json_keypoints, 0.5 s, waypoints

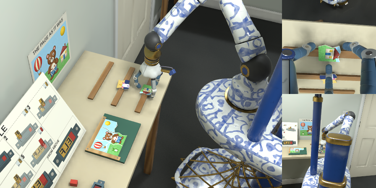R 421 156 27, 0 0 -100, 9 100 0, 70, tips 0 -43 146, 38 22 147, -38 21 147. Camera -217 1093 1164, 41 -56 -72, -78 -63 5
{"arm": {"points": [420.6, 155.9, 146.8, 416.7, 111.3, 26.7, 425.0, 201.4, 27.0], "thumb": [0.0, -43.0, 146.2], "index": [37.5, 21.9, 146.5], "middle": [-37.7, 21.3, 146.7]}}

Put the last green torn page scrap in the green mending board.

{"arm": {"points": [420.2, 155.7, 137.7, 416.4, 111.2, 17.5, 424.7, 201.2, 17.9], "thumb": [0.0, -43.1, 146.2], "index": [37.8, 22.1, 146.6], "middle": [-37.9, 21.4, 146.8]}}
